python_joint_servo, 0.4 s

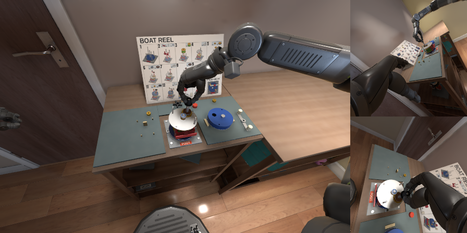R joints 125 56 -103 110 112 -56 -8, 474 -153 163, -1 1 -100, 50 87 0, 11, tips 15 33 124, 24 58 125, 6 59 125, -10 43 56, -22 42 51. L joints 88 100 -71 108 154 -62 -68, 388 345 186, 21 -45 -87, -37 78 -50, 96, tips 15 12 123, 21 -106 124, 4 -106 125, -13 -107 122, -28 -104 102. Torso joints 182. Base. Head -13 40. Camera 156 -18 460, 63 -17 -76, -22 -97 4
right.servo_j([2.189, 0.974, -1.802, 1.921, 1.960, -0.982, -0.147])
right.gripper.move(0.011)
right.move_thumb(0.015, 0.033, 0.124)
right.move_index(0.024, 0.058, 0.125)
right.move_middle(0.006, 0.059, 0.125)
right.move_ring(-0.010, 0.043, 0.056)
right.move_little(-0.022, 0.042, 0.051)
left.servo_j([1.541, 1.741, -1.243, 1.893, 2.684, -1.082, -1.193])
left.gripper.move(0.096)
left.move_thumb(0.015, 0.012, 0.123)
left.move_index(0.021, -0.106, 0.124)
left.move_middle(0.004, -0.106, 0.125)
left.move_ring(-0.013, -0.107, 0.122)
left.move_little(-0.028, -0.104, 0.102)
torso.move(0.182)
base.move(0.000, 0.000, 0.000)
head.move(-0.227, 0.697)

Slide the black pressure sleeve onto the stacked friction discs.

right.servo_j([2.180, 0.975, -1.805, 1.924, 1.951, -0.973, -0.148])
right.gripper.move(0.000)
right.move_thumb(0.016, 0.041, 0.122)
right.move_index(0.023, 0.054, 0.123)
right.move_middle(0.006, 0.055, 0.123)
right.move_ring(-0.010, 0.043, 0.055)
right.move_little(-0.022, 0.042, 0.050)
head.move(-0.230, 0.697)
